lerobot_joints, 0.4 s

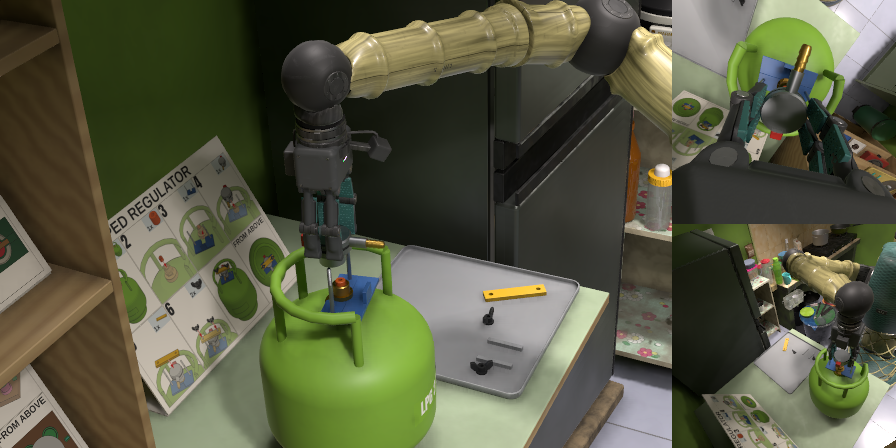R joints 119 21 84 83 116 98 -127, 752 35 369, 1 -1 -100, -18 98 -1, 53. Torso joints 492. Camera 131 1133 1167, 41 -74 -53, -89 -45 -7
{"j1.pos": 119.1, "j2.pos": 20.7, "j3.pos": 84.2, "j4.pos": 83.4, "j5.pos": 116.0, "j6.pos": 98.0, "j7.pos": -127.1, "grip.pos": 48, "t1.pos": 492.5}

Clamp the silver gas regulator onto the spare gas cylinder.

{"j1.pos": 119.1, "j2.pos": 21.3, "j3.pos": 84.3, "j4.pos": 84.9, "j5.pos": 116.4, "j6.pos": 97.8, "j7.pos": -126.3, "grip.pos": 39, "t1.pos": 492.5}
